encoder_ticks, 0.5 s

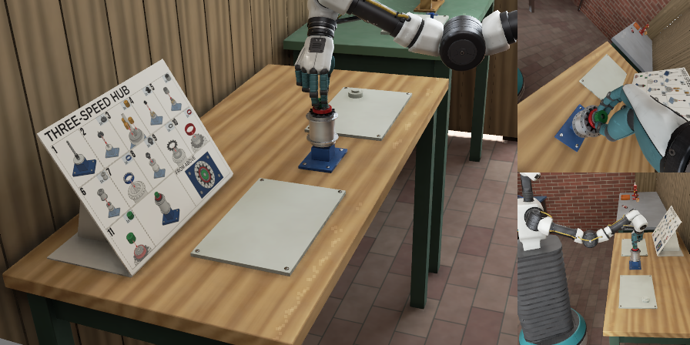R joints 64 17 58 48 -108 -66, 625 -281 150, 1 0 -100, 31 95 0, 18, tips 14 30 124, 23 63 125, 6 64 124, -10 40 65, -22 39 59. Torso joints 307. Base. Camera 751 1228 735, 2 -89 -45, -100 1 -6
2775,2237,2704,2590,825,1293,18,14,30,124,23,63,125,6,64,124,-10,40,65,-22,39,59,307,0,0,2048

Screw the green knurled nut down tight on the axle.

2586,2188,3039,2311,967,1884,1,18,64,109,21,45,119,5,48,118,-10,40,60,-21,40,55,307,0,0,2048
